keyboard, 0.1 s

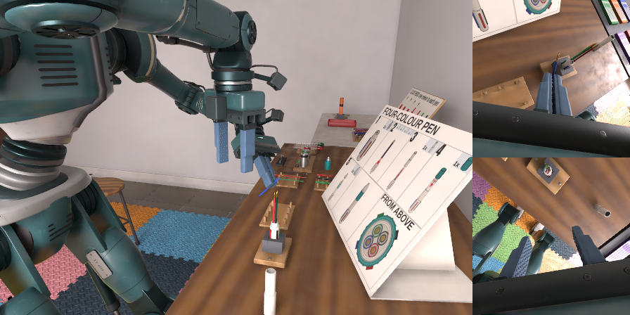R -5 167 554, 1 100 0, 60 0 -80, 60. L 75 262 700, 30 65 -70, -77 -27 -58, 2. Base. Camera 377, 0 28 96, 100 1 0

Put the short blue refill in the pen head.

L> a3 r2 s7 k3 e1 l4 x2
